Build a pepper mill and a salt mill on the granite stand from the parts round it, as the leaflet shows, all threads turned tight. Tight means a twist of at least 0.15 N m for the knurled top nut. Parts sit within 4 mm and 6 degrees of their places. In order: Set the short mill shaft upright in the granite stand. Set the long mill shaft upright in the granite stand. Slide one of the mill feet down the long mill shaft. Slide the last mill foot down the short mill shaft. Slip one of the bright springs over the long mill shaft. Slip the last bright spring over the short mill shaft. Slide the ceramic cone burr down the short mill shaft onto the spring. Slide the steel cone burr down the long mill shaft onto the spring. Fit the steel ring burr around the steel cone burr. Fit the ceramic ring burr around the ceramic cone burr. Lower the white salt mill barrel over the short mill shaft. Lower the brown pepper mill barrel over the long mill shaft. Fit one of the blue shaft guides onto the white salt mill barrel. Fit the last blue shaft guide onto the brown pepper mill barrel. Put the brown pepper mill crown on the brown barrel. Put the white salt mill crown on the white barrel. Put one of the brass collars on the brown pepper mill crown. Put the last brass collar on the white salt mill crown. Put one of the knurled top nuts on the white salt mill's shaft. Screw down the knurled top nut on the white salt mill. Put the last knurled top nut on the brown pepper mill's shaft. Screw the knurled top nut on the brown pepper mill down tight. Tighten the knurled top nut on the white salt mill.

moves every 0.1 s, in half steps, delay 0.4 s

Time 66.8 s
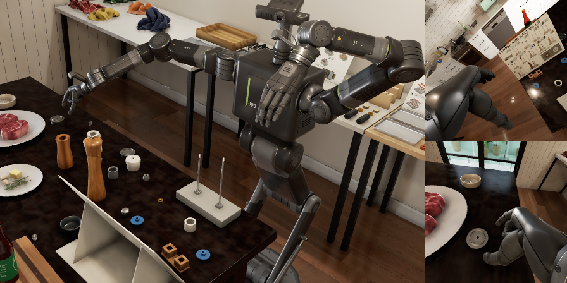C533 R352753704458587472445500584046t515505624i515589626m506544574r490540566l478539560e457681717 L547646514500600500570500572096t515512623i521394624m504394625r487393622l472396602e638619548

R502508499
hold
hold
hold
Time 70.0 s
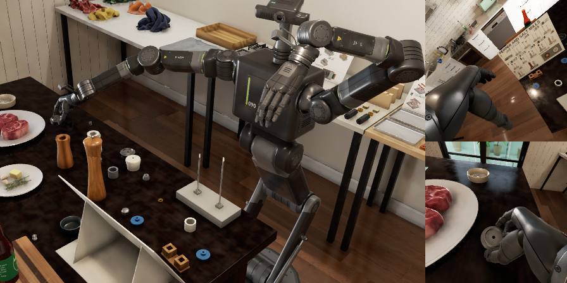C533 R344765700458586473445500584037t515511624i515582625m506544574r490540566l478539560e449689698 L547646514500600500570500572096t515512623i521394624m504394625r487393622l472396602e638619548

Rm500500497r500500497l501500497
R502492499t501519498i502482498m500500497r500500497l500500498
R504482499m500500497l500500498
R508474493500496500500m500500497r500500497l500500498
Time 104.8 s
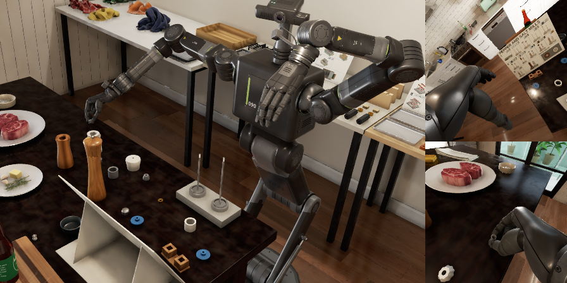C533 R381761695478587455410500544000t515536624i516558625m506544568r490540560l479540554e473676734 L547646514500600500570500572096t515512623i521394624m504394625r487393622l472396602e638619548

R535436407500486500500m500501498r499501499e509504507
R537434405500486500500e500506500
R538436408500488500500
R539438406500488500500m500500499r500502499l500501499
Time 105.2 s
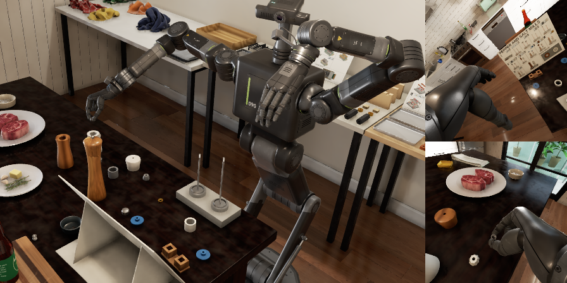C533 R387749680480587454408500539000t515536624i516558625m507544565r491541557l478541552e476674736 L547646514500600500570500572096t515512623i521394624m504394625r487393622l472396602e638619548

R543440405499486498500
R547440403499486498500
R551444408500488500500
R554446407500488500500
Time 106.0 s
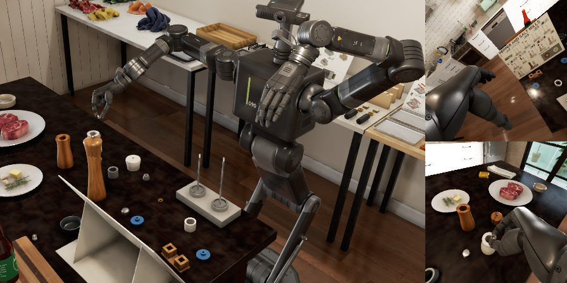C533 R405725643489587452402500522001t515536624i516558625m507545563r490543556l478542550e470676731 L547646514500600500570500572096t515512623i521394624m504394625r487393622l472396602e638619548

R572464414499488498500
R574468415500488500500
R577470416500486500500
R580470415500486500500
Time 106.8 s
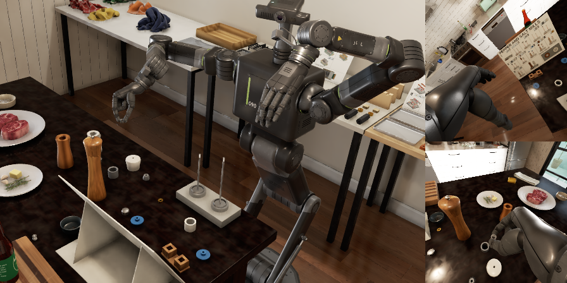C533 R434710608498587450400500504001t515536624i516558625m507545563r490543556l478542550e453681709 L547646514500600500570500572096t515512623i521394624m504394625r487393622l472396602e638619548

R594484429499486498500
R595486433502488499500
R600486435500488500500
R600488440500488500500e502484379
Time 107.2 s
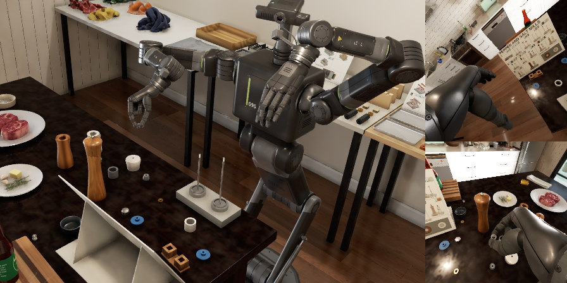C533 R452706593503587450400500494001t515536624i516558625m507545563r490543556l478542550e445680689 L547646514500600500570500572096t515512623i521394624m504394625r487393622l472396602e638619548

R602490446500488500500e510480382
R604492451500488500500e519456390
R607496454499488498500e528436397
R608498456499488498500e540440395
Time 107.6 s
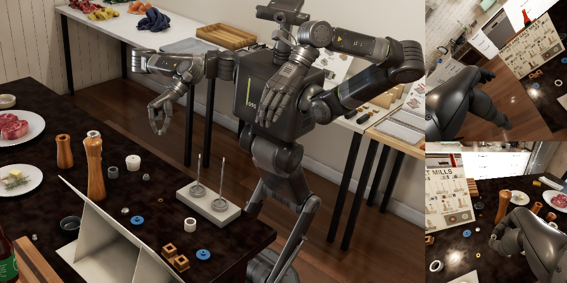C533 R472703579507587451401500486001t515536624i516558625m507545563r490543556l478542550e443678665 L547646513500600500570500572096t515512623i521394624m504394625r487393622l472396602e638619548

R608500458500488500500e548450394
R604498459500488500500e553452403
R593498463500488500500
R579498471499490498500e548478432
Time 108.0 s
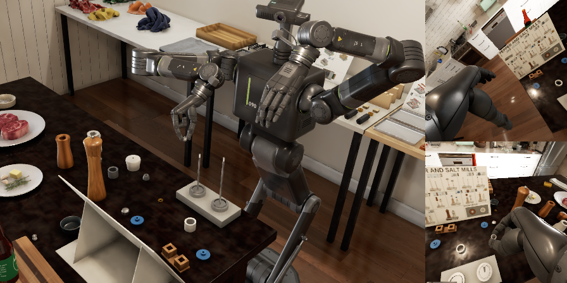C533 R491703571511587451402500479001t515536624i516558625m507545563r490543556l478542550e447671648 L547646513500600500570500572096t515512623i521394624m504394625r487393622l472396602e638618548

R557502480499492498500e539478455
R531506491e526478476
R514508497e513484489
hold
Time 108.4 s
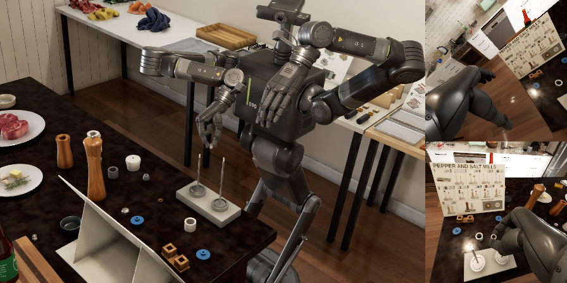C533 R513703561515587453404500471001t515536624i516558625m507545563r490543556l478542550e459661625 L547646513500600500570500572096t515512623i521394624m504394625r487393622l472396602e638619548

hold
hold
hold
hold
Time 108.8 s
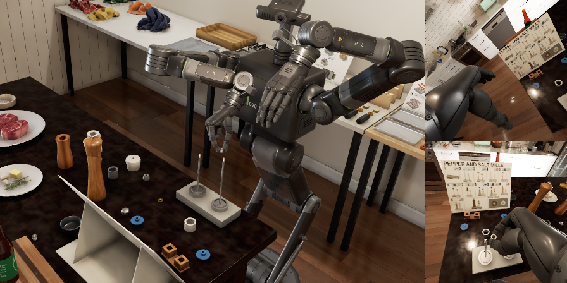C533 R518704560516587453405500469001t515536624i516558625m507545563r490543556l478542550e463657621 L547646514500600500570500572096t515512623i521394624m504394625r487393622l472396602e638618548

hold
R498498507
hold
hold
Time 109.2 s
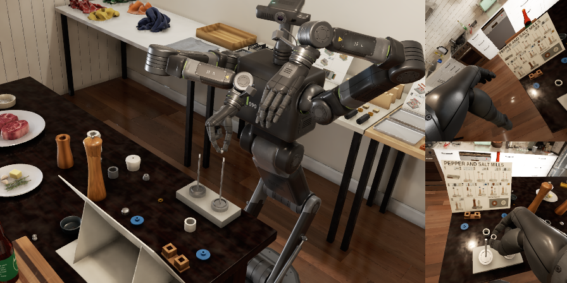C533 R518704560516587453405501469001t515536624i516558625m507545563r490543556l478542550e463657621 L547646513500600500570500572096t515512623i521394624m504394625r487393622l472396602e638619548

hold
R501498497
R505498490
R510500480
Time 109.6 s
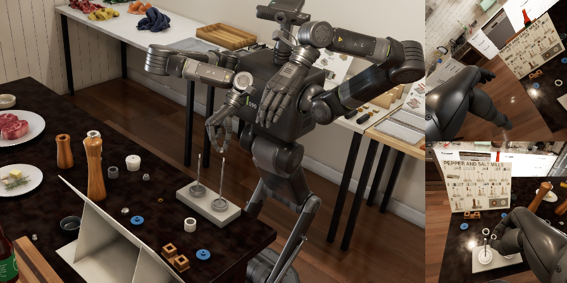C533 R517704560516587453405501469001t515536624i516558625m507545563r490543556l478542550e463658622 L547646513500600500570500572096t515512623i521394624m504394625r487393622l472396602e638619548

R511504477
R507510485
R502514495
R499514503
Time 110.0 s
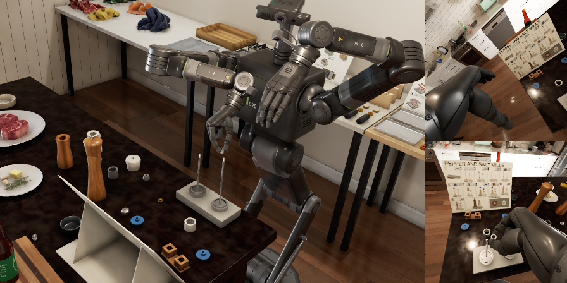C533 R519704558516587453405501469001t515536624i516558625m507545563r490543556l478542550e464658620 L547646513500600500570500572096t515512623i521394624m504394625r487393622l472396602e638619548

R499510504
R499506503
hold
hold
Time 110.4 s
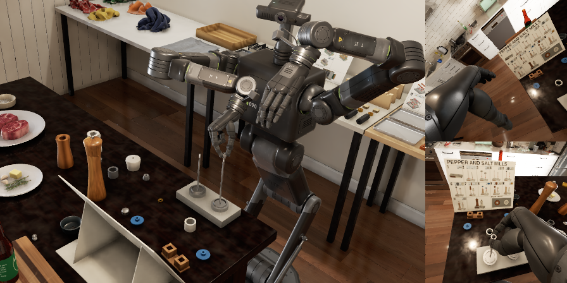C533 R520707556516587453405501469001t515536624i516558625m507545563r490543556l478542550e465659618 L547646513500600500570500572096t515512623i521394624m504394625r487393622l472396602e638619548

hold
hold
R499506504
R499518504
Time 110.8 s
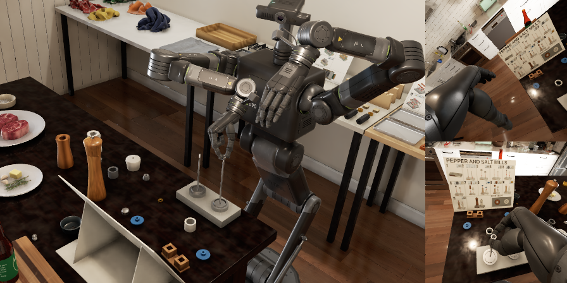C533 R520708556516587453405501469001t515536624i516558625m507545563r490543556l478542550e465660618 L547646513500600500570500572096t515512623i521394624m504394625r487393622l472396602e638619548

R499540503
R499558503e503526490
R499576503
R499586503
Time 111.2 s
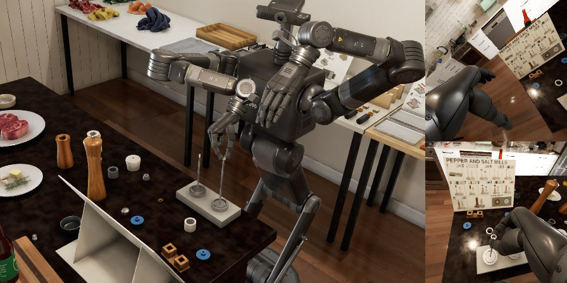C533 R520710556516587453405500469001t515536624i516558625m507545563r490543556l478542550e465661617 L547646513500600500570500572096t515512623i521394624m504394625r487393622l472396602e638619548

R499592503
R499592503
R499590503e499590498
R499588503e502608506
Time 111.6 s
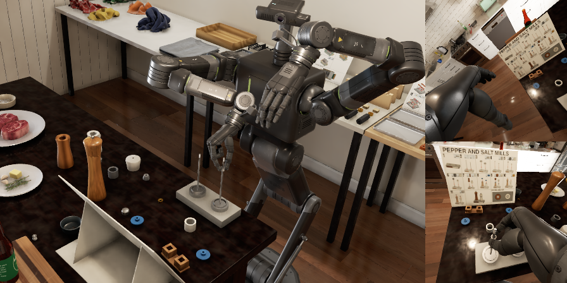C533 R520722556516587453405501469001t515536624i516558625m507545563r490543556l478542550e465666616 L547646513500600500570500572096t515512623i521394624m504394625r487393622l472396602e638619548

R498576505e501604515
R497558503e503580516
R499538503e503556514
R499524503t502511496e503538509
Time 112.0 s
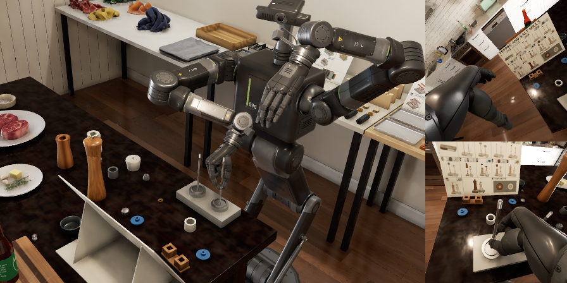C533 R520740556516587453405501469001t515536624i516558625m507545563r490543556l478542550e465680614 L547646513500600500570500572096t515512623i521394624m504394625r487393622l472396602e638619548

R499512503e504522505
hold
hold
hold
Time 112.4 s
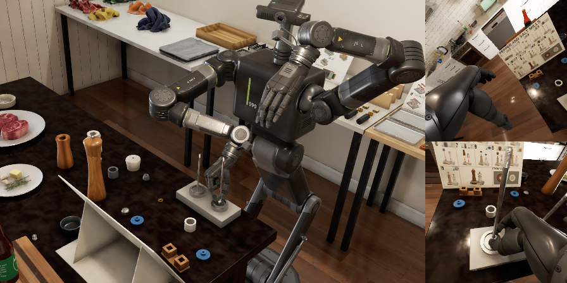C533 R519752556516587453405501469001t515536624i516558625m507545563r490543556l478542550e466699618 L547646513500600500570500572096t515512623i521394624m504394625r487393622l472396602e638619548

Rt501508498i501492498
Rt500503499i500497499
Rt500499500i500501500
Rt500499500
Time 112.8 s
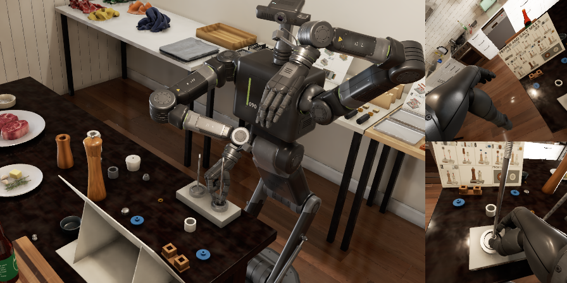C533 R519753556516587453405500469001t516536624i516558625m507545563r490543556l478542550e466700618 L547646513500600500570500572096t515512623i521394624m504394625r487393622l472396602e638619548

Rt500498500i500502500
Rt500498500i500502500
Rt500497500i500503500
Rm500499503r500498502l500499502
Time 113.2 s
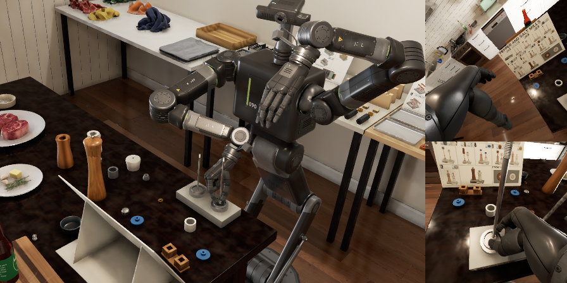C533 R519753556516587453405500469003t516534624i516560626m507545562r490543556l478542550e466700618 L547646513500600500570500572096t515512623i521394624m504394625r487393622l472396602e638619548

Ri499502500m500499504r500499504l500499503
R501498502t499499500r500497504l501498506
Rm500500502r500497504
R499490504i500501500m500500502r500498503l501499503
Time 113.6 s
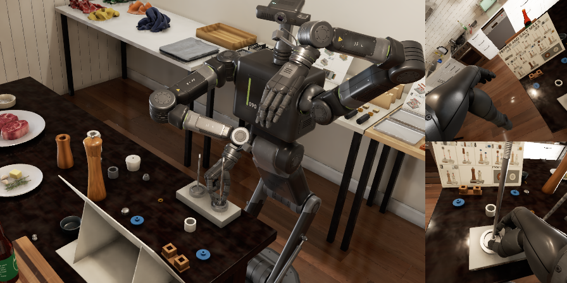C533 R519753556516587453405500469007t516531624i516562626m507544563r490543556l478542551e466700618 L547646513500600500570500572096t515512623i521394624m504394625r487393622l472396602e638619548

R498480507m500500502r500500502
R495462510m500500502r500501503l500500501
R496444512m500500502r500501503l500500502
R495422510m500500502r500500502e492456496
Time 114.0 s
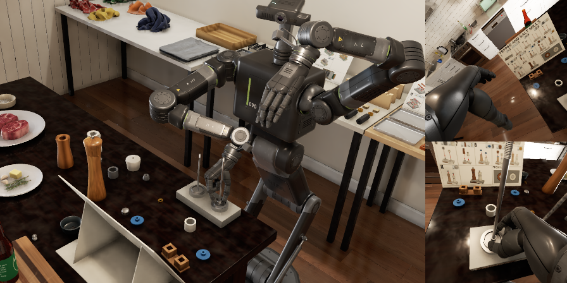C533 R519753556516587453405501469008t515530624i515563626m507544566r490539561l479540556e466700618 L547646513500600500570500572096t515512623i521394624m504394625r487393622l472396602e638619548

R499406504m500500502r500500502e495446491
R501394502m500500502l500500501e495442491
R501390502m499500502e499442492
R499388503m499500502e498420494
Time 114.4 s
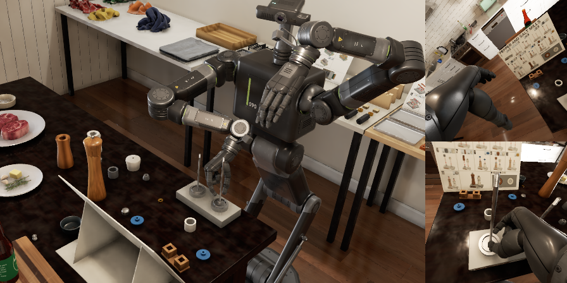C533 R519744558516587453405501469008t515530624i515564626m507543569r490540565l478540558e464697619 L547646513500600500570500572096t515512623i521394624m504394625r487393622l472396602e638619548

R499388503m500500502e500386500
R501392502m500500502e505362509
R501396502m500500502e513360519
R501410502e513384525
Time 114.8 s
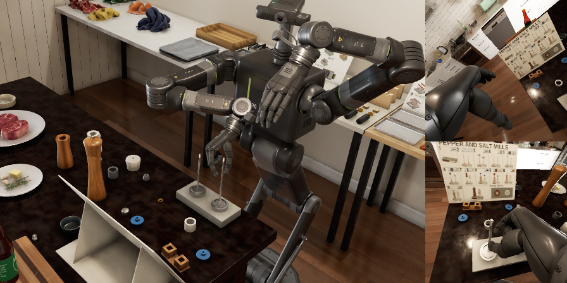C533 R519723558516587453405501469008t515530624i515564626m506543571r490540566l478539559e463686617 L547646513500600500570500572096t515512623i521394624m504394625r487393622l472396602e638619548

R499430503e510426522
R499452503e507458514
R498470501e506472511
R496484501
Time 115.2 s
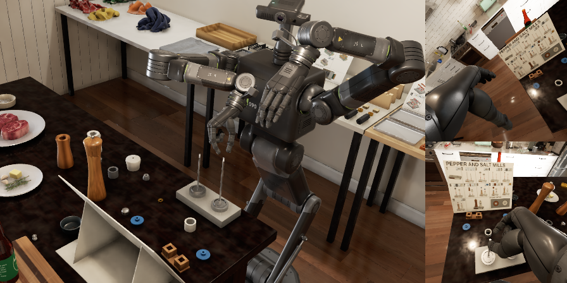C533 R519700558516587453405500469008t515530624i515564626m506543574r490540566l478539559e465655620 L547646513500600500570500572096t515512623i521394624m504394625r487393622l472396602e638619548

hold
R499498503
hold
hold
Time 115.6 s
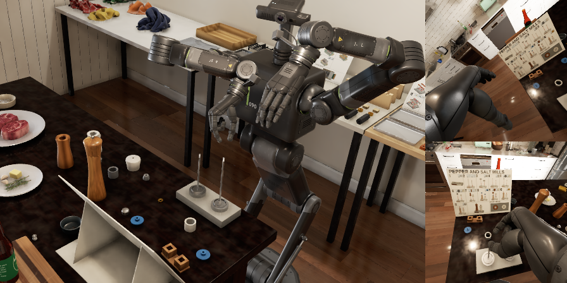C533 R519693558516587453405500469008t515530624i515564626m506543574r490540566l478539559e466648623 L547646513500600500570500572096t515512623i521394624m504394625r487393622l472396602e638619548

B502497503
B506490511
B513479523
R491498505500500500500 B521469535
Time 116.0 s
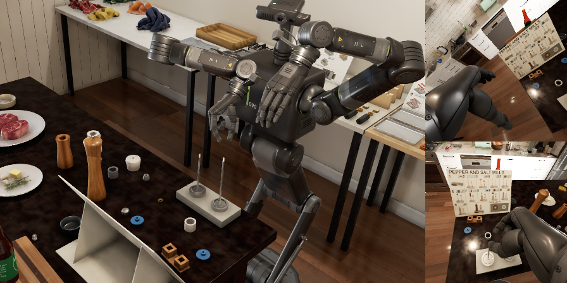C533 R519693558516587453405501469008t515530624i515564626m506543574r490540566l478539559e466648623 L547646513500600500570500572096t515512623i521394624m504394625r487393622l472396602e638619548

R487500505 B528459545
B533453552
B536449557
B538447560
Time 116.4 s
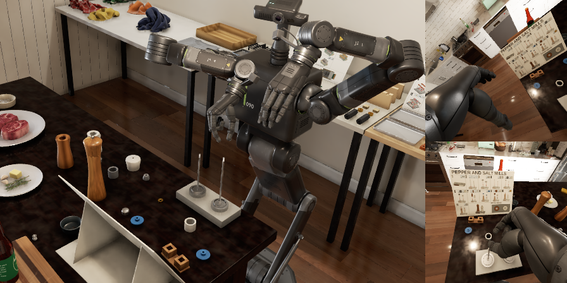C533 R518693557517587454406500465008t515530624i515564626m506543574r490540566l478539559e461649621 L548646514499600500567501575096t515512623i521394624m504394625r487393622l472396602e636619551

B537448559
B536450557
B531455550
R498498501 B525463541
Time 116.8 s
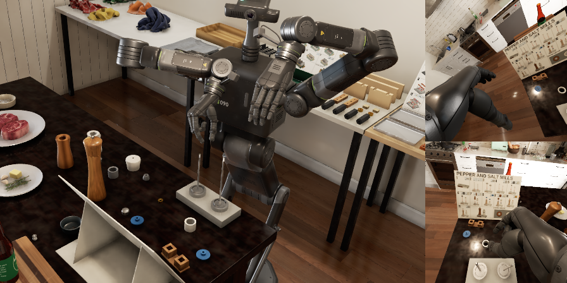C533 R503693554525587457413500451008t515530624i515564626m506543574r490540566l478539559e441649609 L539646516500600500554500584096t515512623i521394624m504394625r487393622l472396602e624618565

B518473530
B512483519
hold
hold
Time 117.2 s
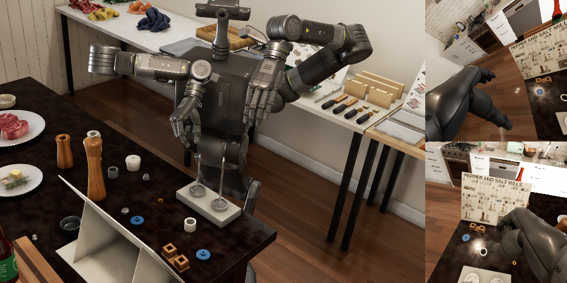C533 R491693547532587462423501437008t515530624i515564626m506543574r490540566l478539559e419648589 L533646516500600500539500592096t515512623i521394624m504394625r487393622l472396602e607619581

hold
hold
hold
hold
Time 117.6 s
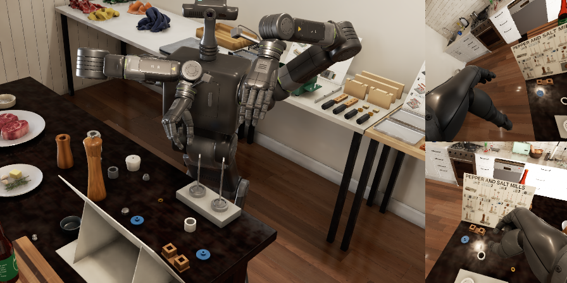C533 R490693545533587463425500434008t515530624i515564626m506543574r490540566l478539559e416648584 L533646516500600500536500593096t515512623i521394624m504394625r487393622l472396602e604619583

hold
hold
hold
hold
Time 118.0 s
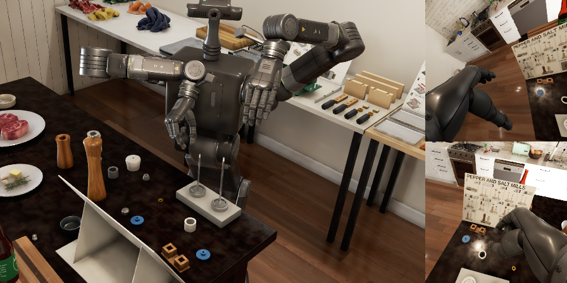C533 R490693546533587463425500434008t515530624i515564626m506543574r490540566l478539559e415648585 L533646516500600500536500593096t515512623i521394624m504394625r487393622l472396602e604619583

R490498501t500499500
R476498498t500498500i500501500
R453500493
R437502488
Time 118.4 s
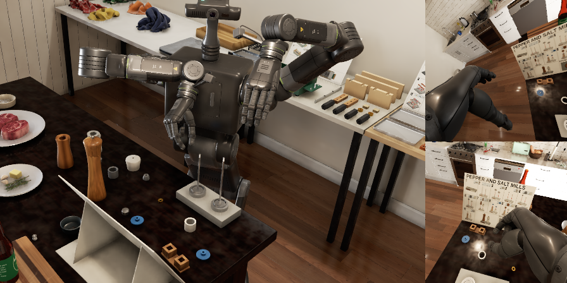C533 R490693546533587463425500434008t515530624i515564626m506543574r490540566l478539559e416648585 L533646516500600500536500593096t515512623i521394624m504394625r487393622l472396602e604619583

R414506483500498500500
R400508480
R388514477500496500500e409534572
R388518477e415532578
